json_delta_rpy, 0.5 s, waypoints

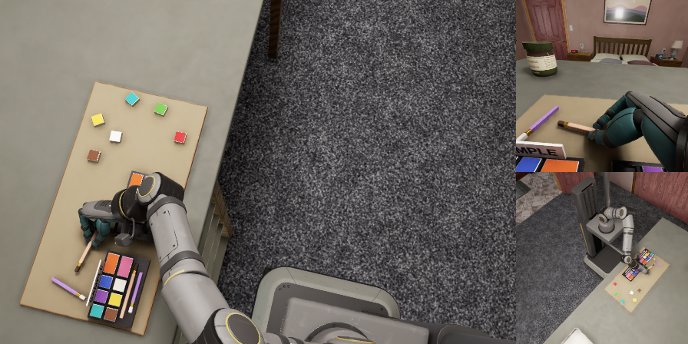R 582 -121 28, 20 63 -75, 95 -31 0, 0, tips 13 27 105, 14 42 105, 5 37 58. Base. Camera 241 -71 1048, 5 -24 -97, -97 -22 1

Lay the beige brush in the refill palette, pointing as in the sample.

{"arm": {"position": {"x": -12.9, "y": -8.8, "z": 15.5}, "rotation": {"roll": -0.6, "pitch": 0.0, "yaw": -20.3}, "thumb": {"thumb_x": 0.2, "thumb_y": 6.9, "thumb_z": -1.6}, "index": {"index_x": 0.1, "index_y": -1.4, "index_z": -0.9}, "middle": {"middle_x": 0.0, "middle_y": -0.1, "middle_z": -0.3}}, "base": {"forward": -0.1, "left": -0.1, "turn_left": 0.0}}
